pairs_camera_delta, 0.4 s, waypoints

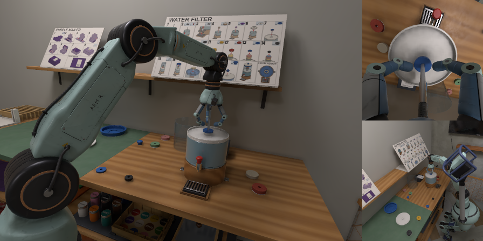R 116 18 805, -5 96 28, -85 -19 49, 45, tips 0 -29 132, 26 15 133, -27 16 133. Base. Camera 484, 5 -96 -29

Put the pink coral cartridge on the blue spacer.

rotation rx=+0.1 ry=+0.3 rz=+0.0 grip=+10 thumb thumb_x=+0 thumb_y=-6 thumb_z=+4 index index_x=+5 index_y=+3 index_z=+4 middle middle_x=-5 middle_y=+2 middle_z=+4 | base forward=+0 left=+0 turn_left=+0.0
